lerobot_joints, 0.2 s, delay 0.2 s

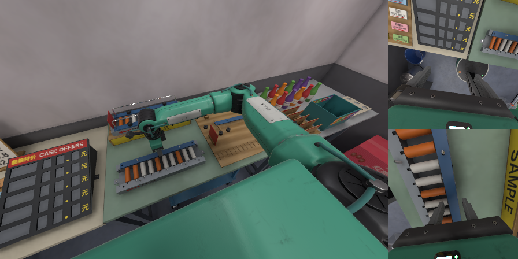R joints 77 19 -94 102 -104 85 -5, 504 7 914, 0 0 -100, 100 -1 0, 45. L joints 19 104 -1 132 113 -95 41, 352 414 1173, 0 0 -100, 0 -100 0, 110. Torso joints 687. Base. Head -22 50. Camera 126 -26 1474, 59 -24 -77, -37 -93 0
{"right_j1.pos": 77.2, "right_j2.pos": 18.8, "right_j3.pos": -93.7, "right_j4.pos": 102.2, "right_j5.pos": -103.7, "right_j6.pos": 84.6, "right_j7.pos": -5.0, "right_grip.pos": 41, "left_j1.pos": 19.1, "left_j2.pos": 103.9, "left_j3.pos": -0.5, "left_j4.pos": 132.2, "left_j5.pos": 112.5, "left_j6.pos": -94.7, "left_j7.pos": 40.8, "left_grip.pos": 100, "t1.pos": 687.3, "forward.pos": 0.0, "left.pos": 0.0, "turn_left.pos": 0.0, "pan.pos": -22.0, "tilt.pos": 49.9}

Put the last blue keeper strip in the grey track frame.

{"right_j1.pos": 79.0, "right_j2.pos": 29.4, "right_j3.pos": -92.5, "right_j4.pos": 107.5, "right_j5.pos": -101.7, "right_j6.pos": 85.4, "right_j7.pos": -10.1, "right_grip.pos": 45, "left_j1.pos": 19.3, "left_j2.pos": 103.8, "left_j3.pos": -0.7, "left_j4.pos": 132.2, "left_j5.pos": 112.5, "left_j6.pos": -94.7, "left_j7.pos": 40.8, "left_grip.pos": 100, "t1.pos": 687.3, "forward.pos": 0.0, "left.pos": 0.1, "turn_left.pos": 0.0, "pan.pos": -21.9, "tilt.pos": 49.9}
